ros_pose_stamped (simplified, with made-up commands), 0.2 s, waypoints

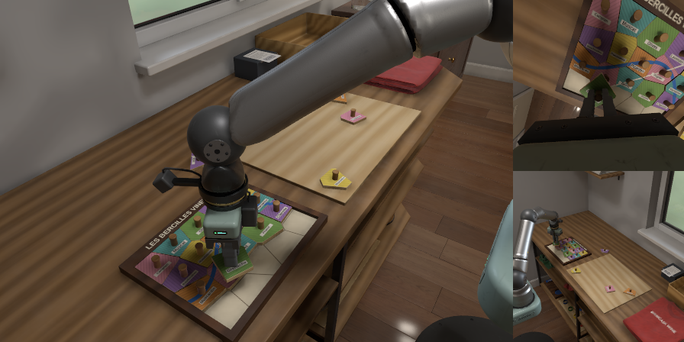R 477 429 80, 0 0 -100, 56 -83 0, 13. Camera 175 722 555, 51 -62 -60, -79 -61 -4
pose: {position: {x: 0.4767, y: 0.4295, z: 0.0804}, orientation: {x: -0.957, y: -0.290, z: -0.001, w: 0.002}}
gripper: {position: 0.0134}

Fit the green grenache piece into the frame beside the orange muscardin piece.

pose: {position: {x: 0.4558, y: 0.4677, z: 0.0758}, orientation: {x: -0.908, y: -0.419, z: 0.000, w: 0.002}}
gripper: {position: 0.0000}
